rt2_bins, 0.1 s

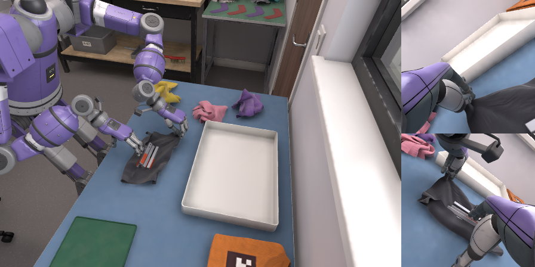R 386 -128 45, 8 0 -100, 100 0 8, 96, tips 15 -10 124, 21 104 125, 4 105 126, -13 104 122. L 552 -7 40, 17 0 -98, -98 0 -17, 0, tips 17 -55 118, 23 -58 126, 5 -50 123, -13 -49 122. Base. Camera 790 -712 762, -15 71 -69, 97 24 3

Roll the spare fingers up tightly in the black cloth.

0 130 127 130 128 128 128 1 128 129 128 128 127 129 128 127 128 128 127 128 128 128 128 128 128 128 255 128 128 128 128 128 128 128 128 128 128 128 128 128 128 128
